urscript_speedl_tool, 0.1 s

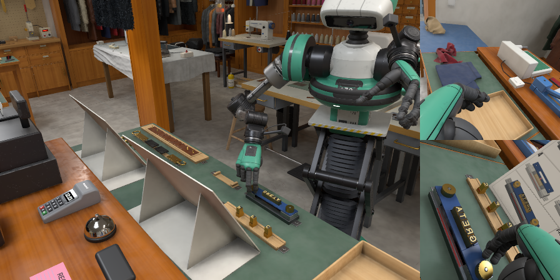R 114 612 957, 0 100 0, -30 -1 -95, 32, tips 15 23 124, 24 70 125, 7 71 125, -10 40 66, -21 39 59. L 371 274 724, -73 63 -27, -38 -4 92, 96, tips 15 12 123, 21 -106 124, 4 -106 125, -13 -107 122, -28 -104 102. Camera 1499, -2 42 91, 100 5 0

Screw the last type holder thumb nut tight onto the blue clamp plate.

speedl(in_tool([0.008, 0.008, 0.002, 0.00, 0.00, 0.00]), a=5) # right
rq_move(179) # right
set_thumb([0.000, 0.024, 0.000]) # right
set_index([0.000, -0.026, 0.000]) # right
set_middle([0.000, -0.026, 0.000]) # right
set_ring([0.000, 0.000, 0.000]) # right
set_little([0.000, 0.000, 0.000]) # right
speedl(in_tool([0.000, 0.000, 0.000, 0.00, 0.00, 0.00]), a=5) # left
rq_move(0) # left
set_thumb([0.000, 0.000, 0.000]) # left
set_index([0.000, 0.000, 0.000]) # left
set_middle([0.000, 0.000, 0.000]) # left
set_ring([0.000, 0.000, 0.000]) # left
set_little([0.000, 0.000, 0.000]) # left
